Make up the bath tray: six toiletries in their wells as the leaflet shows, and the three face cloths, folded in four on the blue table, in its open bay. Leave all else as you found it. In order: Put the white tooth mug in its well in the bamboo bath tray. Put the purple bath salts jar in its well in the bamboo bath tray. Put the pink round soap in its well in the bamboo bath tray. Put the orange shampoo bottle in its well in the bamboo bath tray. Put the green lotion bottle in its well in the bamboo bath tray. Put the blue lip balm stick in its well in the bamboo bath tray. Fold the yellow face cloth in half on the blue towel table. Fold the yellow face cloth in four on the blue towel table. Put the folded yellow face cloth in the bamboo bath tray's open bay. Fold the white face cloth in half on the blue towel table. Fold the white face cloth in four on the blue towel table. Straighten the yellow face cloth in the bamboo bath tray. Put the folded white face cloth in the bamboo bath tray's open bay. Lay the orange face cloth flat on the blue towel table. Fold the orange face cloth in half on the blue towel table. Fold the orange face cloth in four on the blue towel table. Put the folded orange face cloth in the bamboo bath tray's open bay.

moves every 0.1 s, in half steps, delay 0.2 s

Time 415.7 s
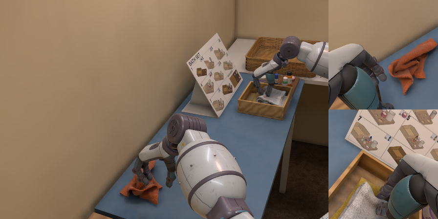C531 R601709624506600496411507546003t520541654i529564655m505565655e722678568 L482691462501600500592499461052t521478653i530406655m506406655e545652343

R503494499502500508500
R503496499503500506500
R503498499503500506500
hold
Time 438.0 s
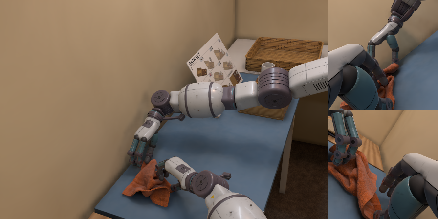C531 R462717519477591464451458424040t521528653i530588655m506588654e587654530 L490718488463584540556555438030t521467653i530417654m506417655e568681342

L522504494
L521502496t500505501
Rt500497501 L518504496
R500506500 L515504494
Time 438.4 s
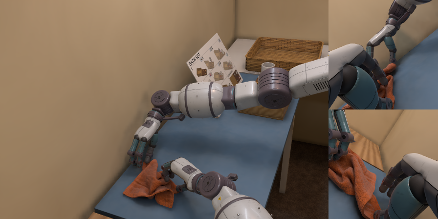C531 R462717519477591464451458424041t521528653i530588655m506588654e587654530 L495718487463584540556555438030t521467653i530417654m506417655e570682340

L509504496
hold
Lt501505501
hold
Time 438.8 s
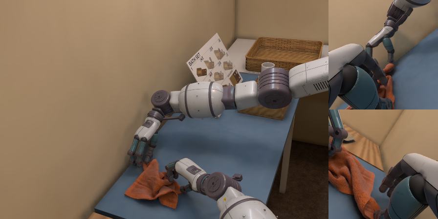C531 R462717519477591465451458424040t521528653i530588655m506588654e587654530 L498718486463584540556555438030t521467653i530417654m506417655e572683339

hold
L498488499497498496500t501508500i500496500m500496500
L497474498496496495500t501512500i500494500m500494500
L491452500493494492500t501512500
R500506500 L486446497490492490500t500502500
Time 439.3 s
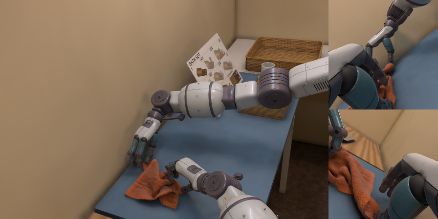C531 R462717519477591465451458423040t521528653i530588655m506588654e587654530 L498715486464585539558553438040t522474654i530414654m506414655e570681339

Rt500496500 L471444498487490486500t499496500
L461462497485488482500
L446474498484486480500e443456532
L438482496484484480500e446458539
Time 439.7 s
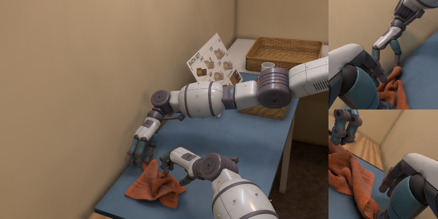C531 R462717519477591465451458423041t521527653i530588655m506588654e587654530 L493706485470591529566542438043t521475654i530411655m506411655e561674342

L432484494484484480500t500499500
L430484493484484480500
Rt499497501 L432488494483484481500
L439494498483484481500
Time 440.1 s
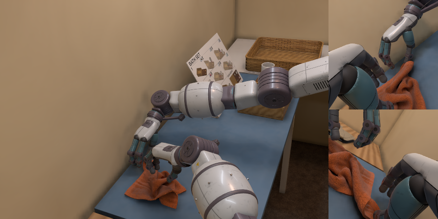C531 R462717519477591465451458424041t522527653i530588655m506588654e587653530 L481703483481597516578525442042t521474654i530411655m506411655e551666350

L438506500486484483500
L436516501490486485500
L436530499492488486500
L444540501492488486500e481490551
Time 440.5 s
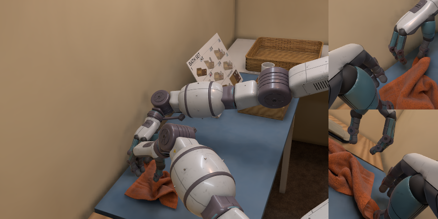C531 R462717519477591465451458424040t522528653i530588655m506588654e587653530 L470703483491599506585511448042t521473654i530411655m506411655e546662359

L460552503493492492500e489498540
Rt499497500 L476560503
L490554501
L497540498
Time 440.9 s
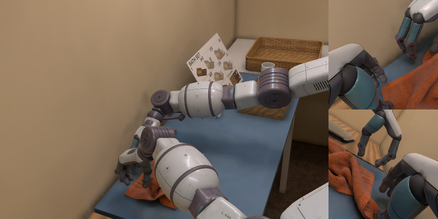C531 R462717519477591465451458424040t522528654i530588655m506588654e587653530 L461711483499600501588501453042t521473654i530411655m506411655e542661368

L498520499
hold
hold
L500502500
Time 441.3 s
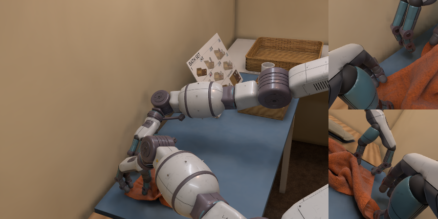C531 R462717519478591465451458424040t522528653i530588655m506588654e587653530 L460718483498600501588502453042t521473654i530411655m506411655e544664370

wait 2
L499502502
L501506503
L501510503
L503514502
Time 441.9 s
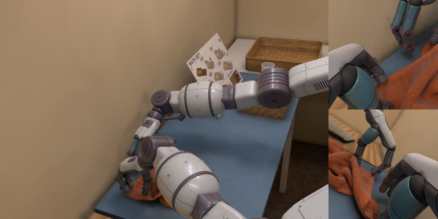C531 R462717519477591465451458424040t521528653i530588655m506588654e587653530 L460718483498600501588502453042t521473654i530411655m506411655e544664370

L503512504
Rt498497500 L503512504
L499508502
L500510500
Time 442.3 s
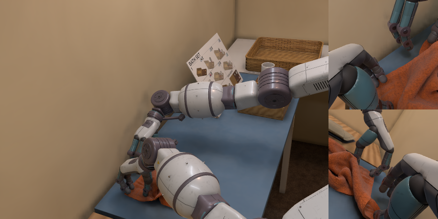C531 R462717519477591465451458424040t521528653i530588655m506588654e587653530 L461721483498600501588502453042t521473653i530411655m506411655e544665371

Rt499497501
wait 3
Lt501500500
Rt500497500
hold
hold
Lt501496500i500503500m500504500
Lt501495500i500505500m500505500
Lm500505500
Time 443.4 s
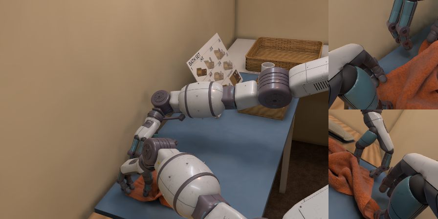C531 R462717519477591465451458424040t521528653i530588655m506588654e587653530 L461721483499600501588502453042t521473653i530411654m506411655e544665371

Lt500495500i500505500m500505500
L498508499t500495500i500505500m500505500
Lt500495500i500505500m500505500
Lt500495500i500505500m500505500
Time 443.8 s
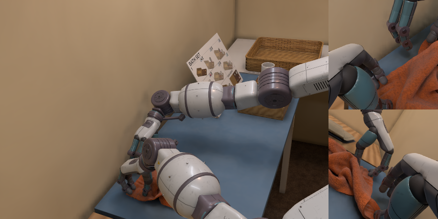C531 R462717519477591465451458424040t521528653i530588655m506588654e587653530 L461721483499600501588502453031t521469653i530417655m506418655e544665371

Lt500495500i500505500m500505500
Lt500495500i500505500m500505500
Lt500494500i500505500m500505500
Rt500497500 Lt500494500i500505500m500505500
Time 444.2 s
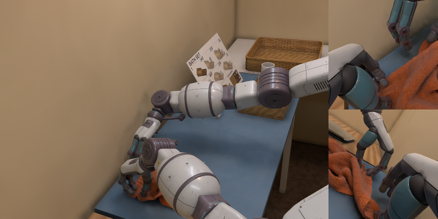C531 R462717519477591465451458424040t521528653i530588655m506588654e587653530 L461721483498600501588502453020t521464654i530423655m506424655e544665371

Lt500494500i500506500m500505500
Rt501497501 L500510500t500494500i500506500m500505500
Lt500494500i500506500m500505500
Lt501493500i500507500m500506500
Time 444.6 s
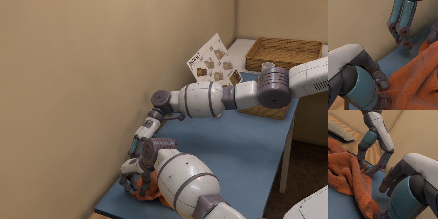C531 R462717519477591465451458424040t521528653i530588655m506588654e587653530 L461721483498600501588502453008t521458654i530429655m506430655e544665371

L498510499t501492499i500507499m500506499
Lt501497499i500508498m500507499
L498510499t501489497i500508498m500504498
Lt502480494i500513496m501506497
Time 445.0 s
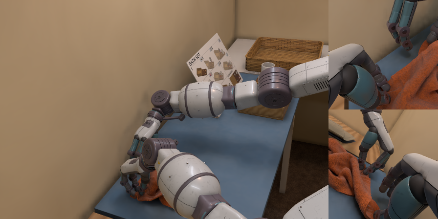C531 R462717519477591465451458424040t521528654i530588655m506588654e587653530 L461721483498600501588502453001t521455655i530434656m506434655e544665371

L500508500t503471490i499517493m501508495
Lt503470489i499518492m501509495
hold
hold
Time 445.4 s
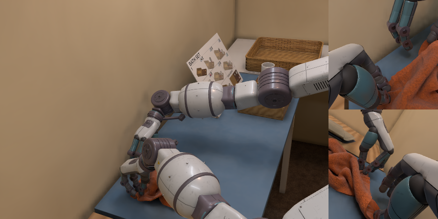C531 R462717519477591465451458423040t521528654i530588655m506588654e587653530 L461721483498600501588502453000t521454654i530435656m506436655e544665371

Rt500497500
L498508499
hold
L498510499
hold
hold
L498508499
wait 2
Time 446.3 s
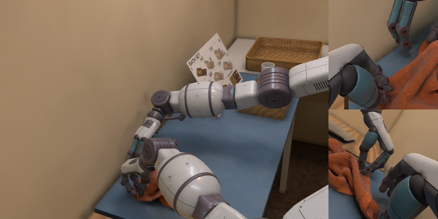C531 R462717519477591465451458424040t521528653i530588655m506588654e587653530 L461721483499600501588502453000t521454654i534438654m506436655e544665371

L498510499
hold
L498508499
hold
Rt501497500
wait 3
R503506504
R506506506
R510506510
R514506512t500497501
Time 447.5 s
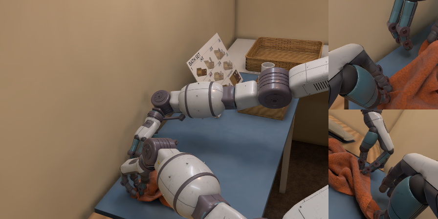C531 R463717519477591465451458424040t522528653i530588655m506588654e587654530 L461721483499600501588502453000t521454654i534438654m506436655e544665371

R516506516
R518506517
R518506517t500496501
R516506516
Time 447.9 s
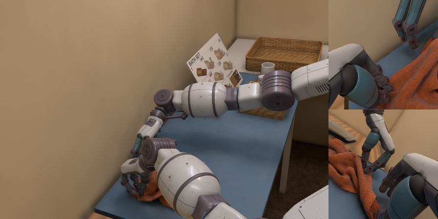C531 R465717521477591465451458423039t522529653i530588655m506588654e591658533 L461721483499600501588502453000t521454654i534438654m506436655e544665371

R518506517
R518506517t500495501
R518506517
R518506517
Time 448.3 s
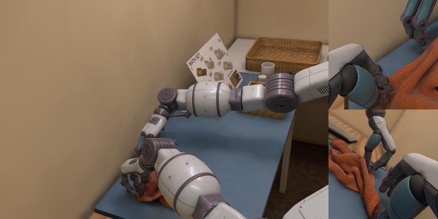C531 R469717525477591465451458423039t522529653i530588655m506588654e596663536 L461721483499600501588502453000t521454654i534438654m506436655e544665371

R518506517
R518506517t499494500
R518506517
R516506516
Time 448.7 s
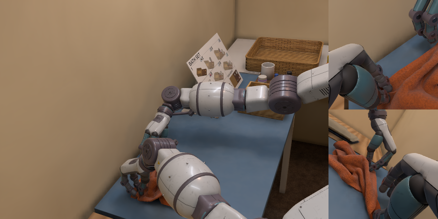C531 R473717527477591465451458424039t522529654i530588655m506588654e599665538 L461721483498600501588502453000t521454654i534438654m506436655e544665371

R515506515
R512506511t500494501
R509506509
R505504507t500493501
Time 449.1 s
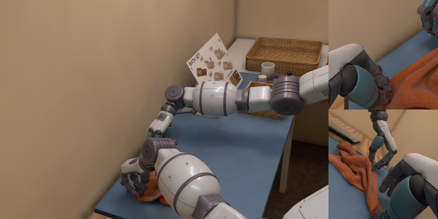C531 R476717530477591464451458424039t521529653i530588655m506588654e603668540 L461721483499600501588502453000t521454654i534438654m506436655e544665371

hold
hold
R501506503
hold
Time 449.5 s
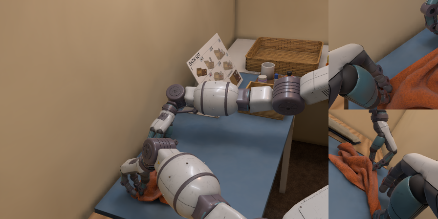C531 R477717531477591464451458424040t521528653i530588655m506588654e604669541 L461721483498600501588502453000t521454654i534438654m506436655e544665371

R499500502t500491500i500502500m500502500
R499496502504506497500t500489500i500503500m500503500
R503490502506514497500
R506480501508522493500
R505468498509528491500t500502500
R504470497509530491500t500506500
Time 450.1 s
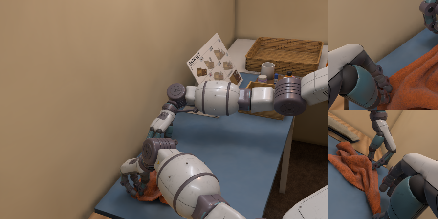C531 R477716531477592468446461426052t521518653i530591655m506591654e609673543 L461721483499600501588502453000t521454654i534438654m506436655e544665371

R505486496508532490500t500506500
R504494497505532491500
R501496498503532490500t500502500
R501496498503532490500
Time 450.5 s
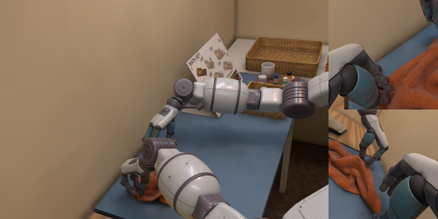C531 R478711531478595479429470437048t521523653i530591655m506591654e618678547 L461721483499600501588502453000t521454654i534438654m506436655e544665371

R501498498503532490500
R501496498505532491500
R501498498506532490500
R501500498506532490500
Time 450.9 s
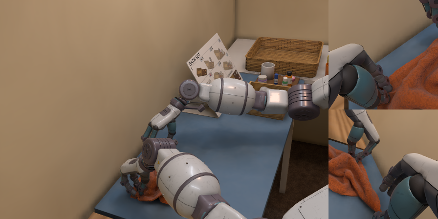C531 R479710531480597486414476454047t521524653i530591655m506591654e622681547 L461721483499600501588502453000t521454654i534438654m506436655e544665371

R501500498506532490500
R501500498506534490500
R501500498506534490500
R501502498506532490500
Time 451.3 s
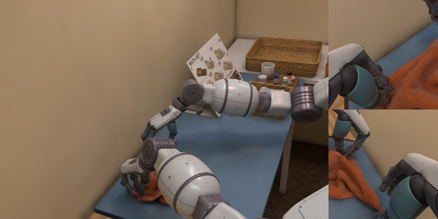C531 R479710531485599494405484474047t521524653i530591655m506591654e623683546 L461721483499600501588502453000t521454654i534438654m506436655e544665371

R500504500504532489500
R500510500503532490500
R503514499500534491500
R503520499500534491500
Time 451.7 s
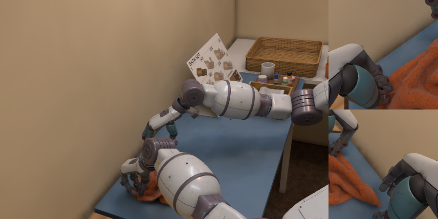C531 R480710531491600499401490494047t521524653i530591655m506591654e621684543 L461721483498600501588502453000t521454654i534438654m506436655e544665371

R502522501500532491500
R500520500501526494500
R499516502500520496500
hold
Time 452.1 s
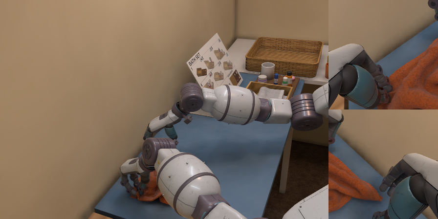C531 R481713531497600500402497519047t521524653i530591655m506591654e620687537 L461721483498600501588502453000t521454654i534438654m506436655e544665371

R497504501501504498500
hold
hold
hold
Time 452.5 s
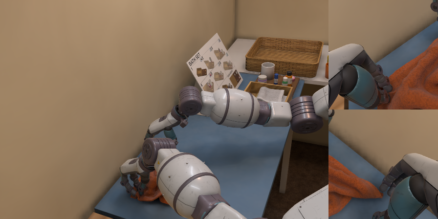C531 R481715531498600500403498526047t521524653i530591655m506591654e619687535 L461721483498600501588502453000t521454654i534438654m506436655e544665371

hold
hold
R497502501
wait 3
R493502496500492500500
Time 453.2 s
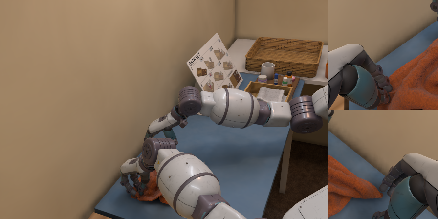C531 R481715531498600501403498526047t521524653i530591655m506591654e619687535 L461721483499600501588502453000t521454654i534438654m506436655e544665371

R488502493500486500500
R480502487500476500500
R476506485500472500500
R480514487500476500500
R486522492500486500500
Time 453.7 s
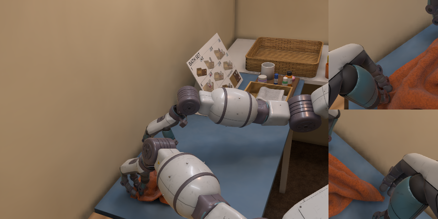C531 R478715529498600501401498514047t521524653i530591655m506591654e616684536 L461721483498600501588502453000t521454654i534438654m506436655e544665371

R493526496498494499500
R497522498
hold
R500506500
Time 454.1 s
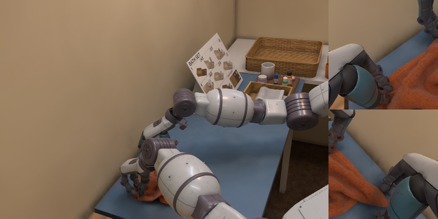C531 R476719528499600500400499505047t521524653i530591655m506591654e615683535 L461721483498600501588502453000t521454654i534438654m506436655e544665371

hold
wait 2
R498504499
R498506499
R498508499
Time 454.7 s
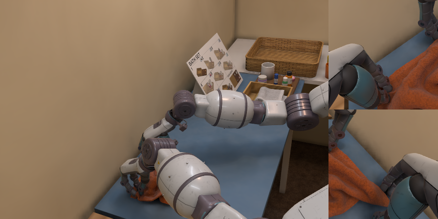C531 R476720528499600500400499505047t521524653i530591655m506591654e615684535 L461721483498600501588502453000t521454654i534438654m506436655e544665371

R499506502
R499508502
hold
R498508499
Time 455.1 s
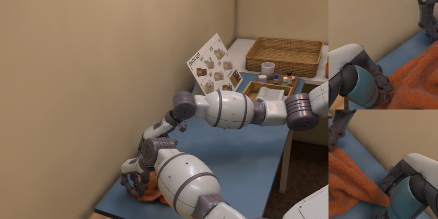C531 R476721528499600500400499505047t521524653i530591655m506591654e615684535 L461721483498600501588502453000t521454654i534438654m506436655e544665371

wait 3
Rt500501500
hold
hold
Rt500504500i500496500m500497500
Rt500505500i500495500m500495500
Ri500495500
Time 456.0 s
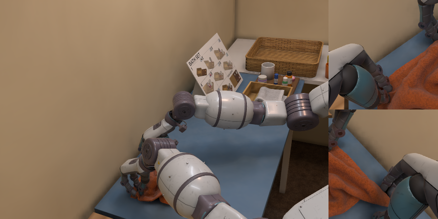C531 R476721528499600500400499505046t521524653i530590655m506591654e615684535 L461721483498600501588502453000t521454654i534438654m506436655e544665371

Rt500505500i500495500m500495500
Rt500505500i500495500m500495500
Rt500506500i500495500m500495500
Rt500506500i500495500m500495500
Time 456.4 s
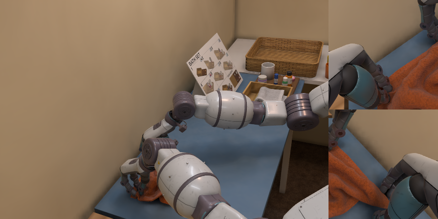C531 R476721528499600500400499505037t521527654i530584655m506584654e615684535 L461721483498600501588502453000t521454654i534438654m506436655e544665371

R499506502t500507500i500495500m500495500
Rt500507499i500495500m500495500
Rt500507499i500494500m500495500
Rt500507500i500494500m500495500
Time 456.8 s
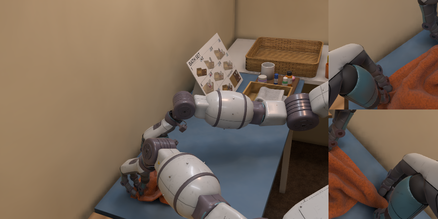C531 R476721528499600500400499505025t521532654i530578655m506578654e615684535 L461721483498600501588502453000t521454654i534438654m506436655e544665371

R498506499t500505500i500494500m500495500
R498508499t500506500i500494500m500495500
Rt500507500i500494500m500495500
Rt500507499i500493499m500495500
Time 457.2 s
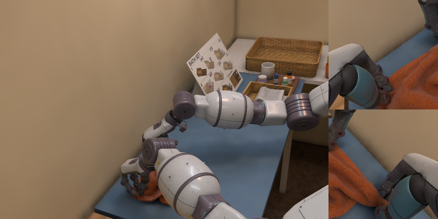C531 R476721528499600500400499505014t521536654i530571655m506572654e615684535 L461721483498600501588502453000t521454654i534438654m506436655e544665371

Rt500508499i500493499m500495500
R497508501t500508499i500494499m500495500
Ri500495499m500495499
Rt500504499i500496499m500497499
